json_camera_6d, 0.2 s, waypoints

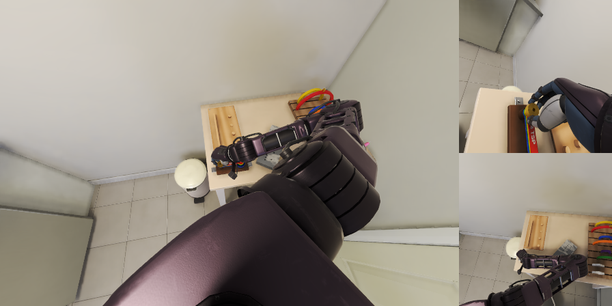R -38 46 638, 1 48 88, -88 -41 23, 16, tips 8 24 104, 21 53 106, 3 53 105, -9 36 47, -18 35 43. Base. Head -40 62. Camera 628, 0 -47 -88
{"arm": {"position": [-0.038, 0.046, 0.638], "rotation": [-0.468, 0.778, -0.418, -0.884, -0.407, 0.231], "gripper": 0.016, "thumb": [0.008, 0.024, 0.104], "index": [0.021, 0.053, 0.106], "middle": [0.003, 0.053, 0.105], "ring": [-0.009, 0.036, 0.047], "little": [-0.018, 0.035, 0.043]}, "base": [0.000, 0.000, 0.000], "head": [-0.704, 1.077]}

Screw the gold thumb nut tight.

{"arm": {"position": [-0.038, 0.045, 0.638], "rotation": [-0.615, 0.697, -0.368, -0.789, -0.541, 0.291], "gripper": 0.001, "thumb": [0.019, 0.055, 0.089], "index": [0.017, 0.035, 0.098], "middle": [0.004, 0.039, 0.098], "ring": [-0.009, 0.036, 0.047], "little": [-0.018, 0.034, 0.043]}, "base": [0.000, 0.000, 0.000], "head": [-0.703, 1.077]}
